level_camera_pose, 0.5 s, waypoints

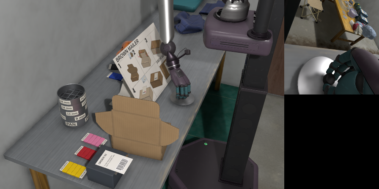R 189 927 1254, 0 100 0, 53 0 -85, 16, tips 15 32 124, 21 66 125, 4 61 125, -12 59 122, -28 61 109. Base. Camera 956, 0 59 80, 100 1 0
R547732563500600500553500415016t500500500i500500500m500500500r500500500l500500500 B500500500

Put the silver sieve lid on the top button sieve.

R539717557500600500548500412000t501518494i499488497m500494498r500499500l500499500
